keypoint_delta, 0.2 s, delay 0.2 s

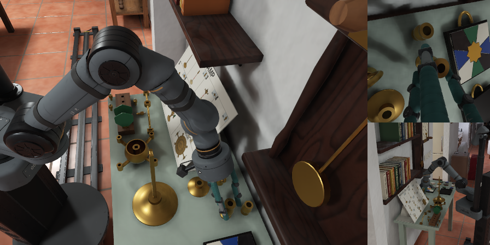R 162 680 285, 35 87 -35, 61 -50 -62, 51. Base. Camera 726, 4 75 66, 100 -5 0

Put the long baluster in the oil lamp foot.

R500506499500500500500500499
